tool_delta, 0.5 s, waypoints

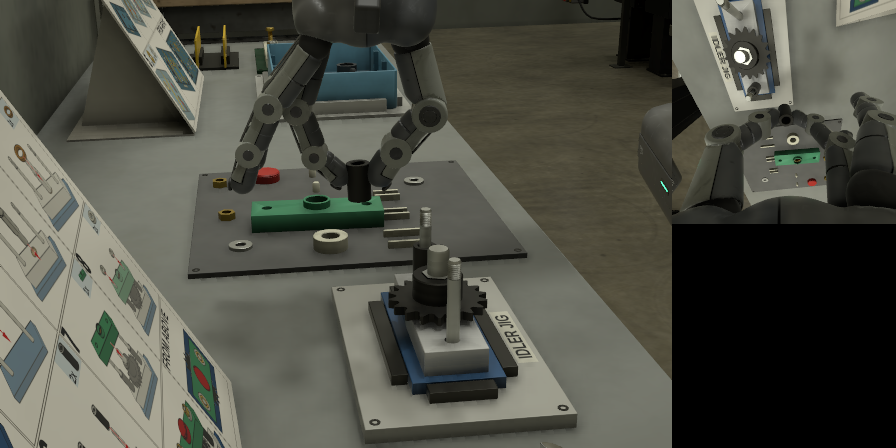R 15 229 755, -4 100 0, -100 -4 6, 12, tips 0 -17 175, 30 95 176, 0 19 178, -30 95 176. Camera 1231, -1 35 94, 100 2 0

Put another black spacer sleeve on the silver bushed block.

R623427485499500501489t500527485i500500500m500455473r500500500
